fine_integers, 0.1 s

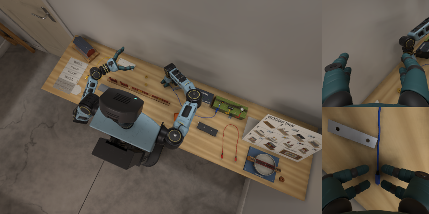R 513 -61 13, -2 -4 -100, -85 53 0, 21, tips 19 -19 109, 19 18 109, -19 18 109, -19 -18 109. L 447 225 303, 80 -59 -7, -58 -74 -35, 112, tips 19 66 131, 19 -66 131, -19 -66 131, -19 66 131. Base. Camera -10 -197 1294, 23 9 -97, 38 -92 1
51319,-6061,1303,14962,-27132,408,2071,1857,-1866,10892,1857,1825,10883,-1857,1815,10920,-1857,-1824,10919,44689,22481,30305,19057,-10369,20011,11170,1856,6612,13103,1857,-6615,13100,-1857,-6615,13100,-1857,6616,13100,0,0,0

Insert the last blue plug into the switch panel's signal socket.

51144,-5822,927,14963,-27129,401,2069,1857,-1870,10886,1857,1832,10874,-1857,1894,10907,-1857,-1901,10906,44693,22479,30304,19063,-10385,20009,11170,1856,6612,13103,1857,-6616,13100,-1857,-6616,13100,-1857,6616,13100,-2,0,1
